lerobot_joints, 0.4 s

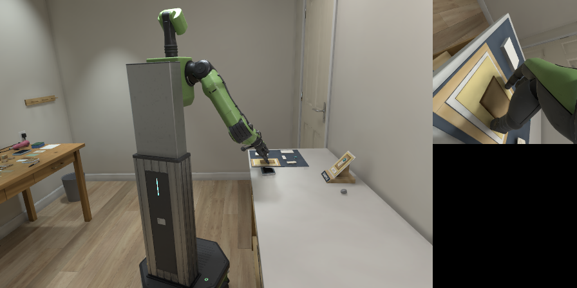R joints -26 37 105 -37 0, 373 -403 17, 17 -51 -84, 95 31 0, 44, tips 15 6 124, 15 87 126, 6 43 70, -10 41 62. Torso joints 787. Base. Camera -1149 -761 561, 88 40 -27, 40 -92 -4
{"j1.pos": -26.3, "j2.pos": 37.2, "j3.pos": 105.1, "j4.pos": -36.5, "j5.pos": 0.4, "grip.pos": 46, "thumb_x.pos": 15.0, "thumb_y.pos": 6.0, "thumb_z.pos": 124.3, "index_x.pos": 15.0, "index_y.pos": 86.7, "index_z.pos": 125.5, "middle_x.pos": 6.0, "middle_y.pos": 43.4, "middle_z.pos": 69.5, "ring_x.pos": -10.0, "ring_y.pos": 40.7, "ring_z.pos": 61.9, "t1.pos": 787.4, "forward.pos": 0.0, "left.pos": 0.0, "turn_left.pos": 0.0}

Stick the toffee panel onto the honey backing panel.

{"j1.pos": -27.0, "j2.pos": 38.7, "j3.pos": 107.3, "j4.pos": -38.3, "j5.pos": 1.8, "grip.pos": 46, "thumb_x.pos": 15.0, "thumb_y.pos": 6.6, "thumb_z.pos": 124.3, "index_x.pos": 15.0, "index_y.pos": 86.8, "index_z.pos": 125.5, "middle_x.pos": 6.0, "middle_y.pos": 43.4, "middle_z.pos": 73.1, "ring_x.pos": -10.0, "ring_y.pos": 40.6, "ring_z.pos": 66.1, "t1.pos": 787.5, "forward.pos": 0.0, "left.pos": 0.0, "turn_left.pos": 0.0}
